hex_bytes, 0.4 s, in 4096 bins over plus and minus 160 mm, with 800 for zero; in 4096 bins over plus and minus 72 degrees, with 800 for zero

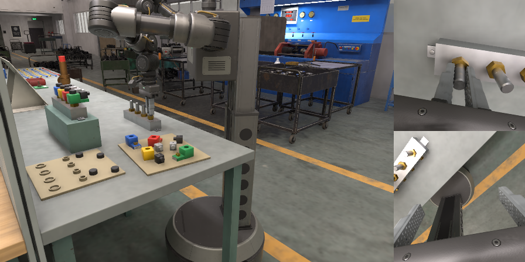R -254 90 1479, 0 100 0, -13 0 99, 110. L -204 326 1183, 0 100 0, -57 0 82, 16. Base. Camera 1253, 0 33 94, 100 0 0

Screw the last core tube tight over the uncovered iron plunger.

8008008008008008000008008008007FD7FECE4FF1800800800
